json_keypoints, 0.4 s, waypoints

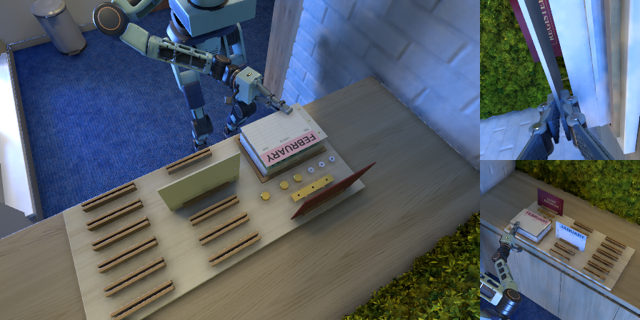R 535 10 86, 95 32 0, 0 0 -100, 3. Base. Camera 905 -379 687, -41 26 -87, 49 87 3
{"arm": {"points": [421.0, -27.7, 86.0, 534.8, 10.3, 98.1, 534.9, 10.3, 74.8]}, "base": [0.0, 0.0, 0.000]}

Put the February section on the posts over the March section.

{"arm": {"points": [421.5, -27.7, 83.8, 535.3, 10.1, 94.4, 535.4, 10.1, 74.4]}, "base": [0.2, 0.0, 0.000]}
